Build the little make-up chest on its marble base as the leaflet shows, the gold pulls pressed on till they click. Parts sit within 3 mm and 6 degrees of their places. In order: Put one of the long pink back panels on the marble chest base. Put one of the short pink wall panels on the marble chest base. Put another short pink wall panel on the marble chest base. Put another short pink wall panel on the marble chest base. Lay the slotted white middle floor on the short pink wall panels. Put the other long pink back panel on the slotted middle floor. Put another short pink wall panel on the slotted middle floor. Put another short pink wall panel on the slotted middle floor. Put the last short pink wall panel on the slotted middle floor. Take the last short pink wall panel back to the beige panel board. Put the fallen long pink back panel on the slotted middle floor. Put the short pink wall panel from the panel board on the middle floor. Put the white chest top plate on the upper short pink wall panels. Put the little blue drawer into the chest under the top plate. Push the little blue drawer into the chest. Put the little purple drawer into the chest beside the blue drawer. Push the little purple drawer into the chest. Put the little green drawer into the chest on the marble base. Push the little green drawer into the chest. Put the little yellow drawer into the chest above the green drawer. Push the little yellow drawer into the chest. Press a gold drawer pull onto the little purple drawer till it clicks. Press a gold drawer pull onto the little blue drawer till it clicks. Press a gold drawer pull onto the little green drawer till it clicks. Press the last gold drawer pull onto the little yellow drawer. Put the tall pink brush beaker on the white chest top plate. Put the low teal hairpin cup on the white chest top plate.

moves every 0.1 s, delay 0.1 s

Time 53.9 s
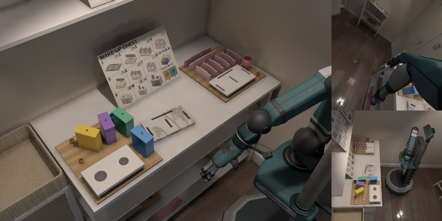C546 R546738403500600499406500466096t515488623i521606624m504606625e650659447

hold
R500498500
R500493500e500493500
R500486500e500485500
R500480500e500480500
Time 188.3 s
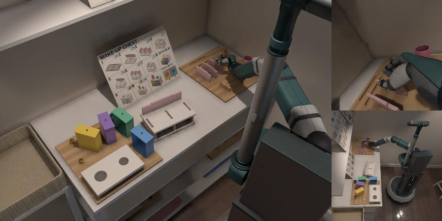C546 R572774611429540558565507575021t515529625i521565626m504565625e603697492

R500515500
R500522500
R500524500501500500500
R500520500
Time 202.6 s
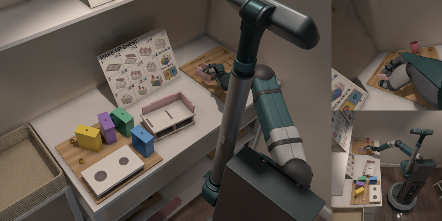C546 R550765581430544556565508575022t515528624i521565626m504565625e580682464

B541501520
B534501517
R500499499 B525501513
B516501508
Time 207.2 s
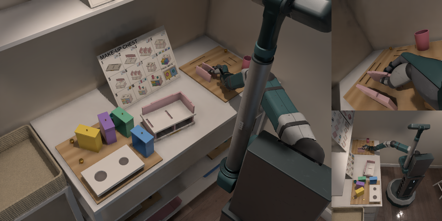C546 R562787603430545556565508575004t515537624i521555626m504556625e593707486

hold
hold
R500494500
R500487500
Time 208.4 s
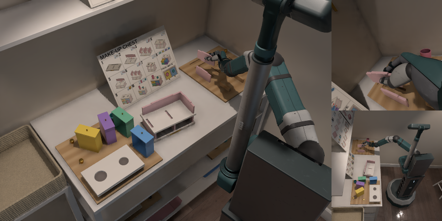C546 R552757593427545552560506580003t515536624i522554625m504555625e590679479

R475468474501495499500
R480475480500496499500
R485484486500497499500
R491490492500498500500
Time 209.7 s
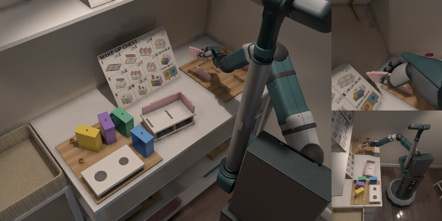C546 R541742581424546547555504584003t515536624i522554625m504555625e586662468

B465500485
B459501482
B453501479
B447501479
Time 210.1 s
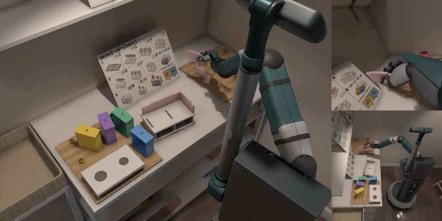C546 R540742572427546550558504581003t515536624i522554625m504555625e579662457

B441501476
R500499499 B437501474
R502500500 B434502472
B432502471
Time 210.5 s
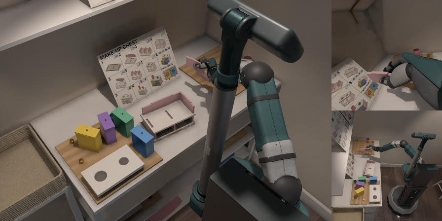C546 R535742557430546556564504577003t515536624i522554625m504555625e567662440

B430502472
B431502472
B431502471
R501500500500500500500 B432502472
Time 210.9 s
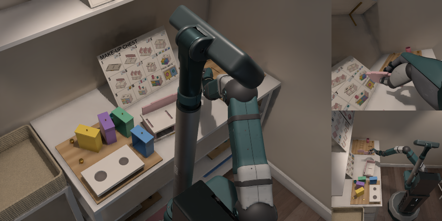C546 R530742540436546562571504571003t515536624i522554625m504555625e550662421

B434502473
B438502475
R501500501 B442501476
B447501479
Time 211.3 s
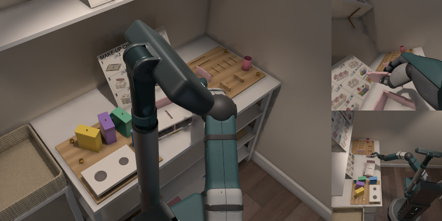C546 R523742524442546567577504564003t515536624i522554625m504555625e533662403

B452501480
B459501483
R500500500 B466501486
B473501489
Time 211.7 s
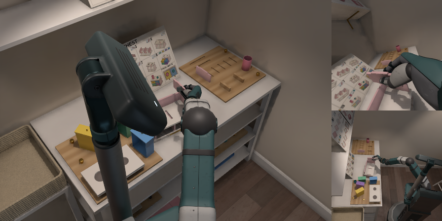C546 R516742513446546571580504559003t515536624i522554625m504555625e519662392

B481500493
B489500497
hold
hold
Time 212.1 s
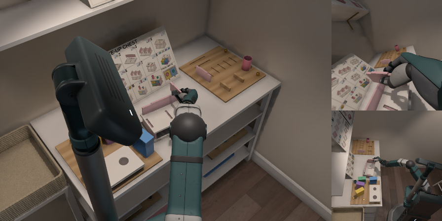C546 R512742509447546572582504558003t515536624i522554625m504555625e513662387

R498506498500500501500 B500500500
R494514495499500501500
R489526492498499502500
R486536491498499503500
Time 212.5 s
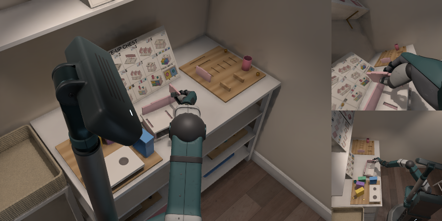C546 R511745508447546571581505558003t515536624i522554625m504555625e512663388

R487538495499499503500
R489533500499499502500t502516494m501494497
R493522502
R497513502
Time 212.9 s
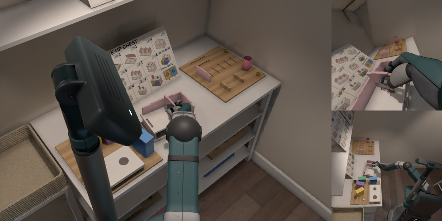C546 R506761506444545569580509559003t515536624i522554625m504555625e510671393

R499505501
hold
hold
R500502500501501501500
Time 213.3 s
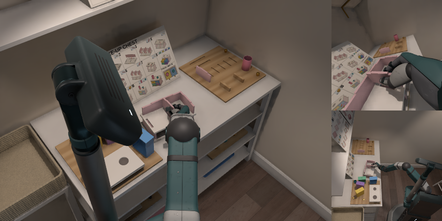C546 R505764506444545569580510559003t516537624i522554626m504555625e510674394

R500505501503501503500
R499506502504501503500
R499506502504501503500
R500506501503501503500
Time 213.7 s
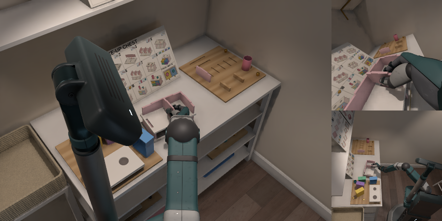C546 R505766507443541571581510558003t516537624i522554626m504555625e510676395

R500506500
R500506500
R500505500
R501504499
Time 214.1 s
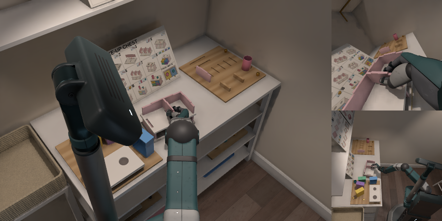C546 R504769507443538573581511558003t516537624i522554626m504555625e510680397

R501504499
hold
R500503499500500500500
hold
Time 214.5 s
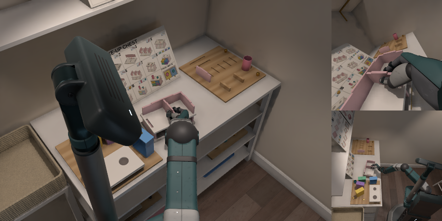C546 R504770508443537573581511558003t516537624i522554626m504555625e510681397

hold
Rt501512496i499491496m500496498
Rt500504499i499497499m500499499
Rt500499500i500501500m500501500
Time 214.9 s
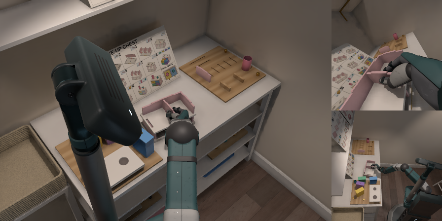C546 R504770508443537573581510558003t517536624i522555626m504555625e510681397

Rt500497500i500503500m500503500
Rt500495500i500505500m500505500
Rt499489500i500514500m500511500
Rt499492500i500511500
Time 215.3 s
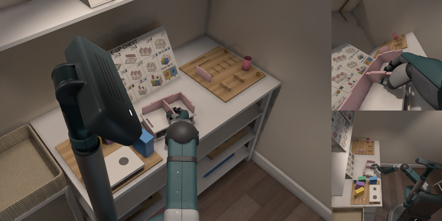C546 R504771507443538573581511558012t517532624i522559626m504559625e510681397

Rt499496500i500506500
hold
hold
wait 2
R501492500t500501500i499498500
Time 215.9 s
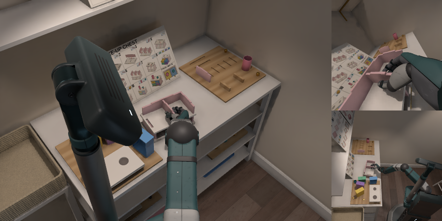C546 R504770507443537573581511558026t516526625i522567626m504568625e510681397

R501484500t500506499i499496499m500499500
R502474499t500502500i500498500m500498501
R506466500499501500500t500505499i500497499m500499500
R518468502498502499500t500499500i500501500m500498500
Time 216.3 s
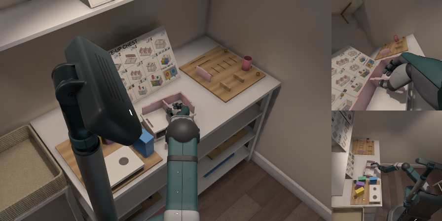C546 R505762507443538573581511557021t516529624i521565625m504567626e510676395

R532475502497504497500m500499500
R545488502496505497500
R554501501495506496500
R560513499494507496500
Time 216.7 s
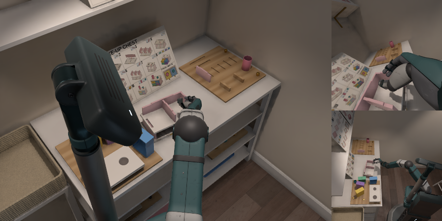C546 R521754508450543575585510552021t515529624i521565625m504565626e515668391

R561520498494507496500
R550523497495506497500
R537523496496504498500
R524517496498503499500
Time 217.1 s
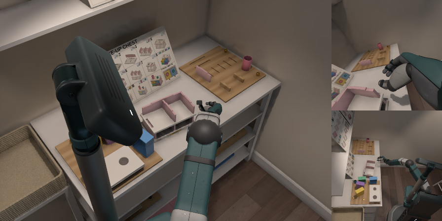C546 R544763508458552575590510543022t515529624i521565625m504565626e525674392

R515510498499502499500
hold
R502501499
hold
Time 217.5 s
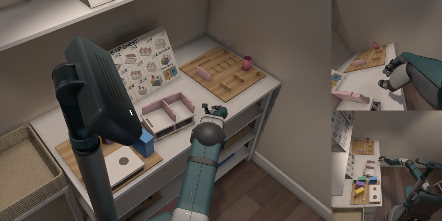C546 R549767507461554575591510541022t515529624i521565625m504565626e528678393

hold
hold
B505500502
B513500507
B522500512
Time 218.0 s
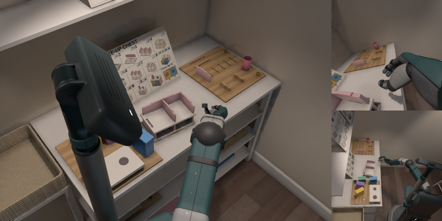C546 R550767508460554574591509541022t515529624i521565625m504565626e528678394

B530500516
B538501520
B546501524
B552501526
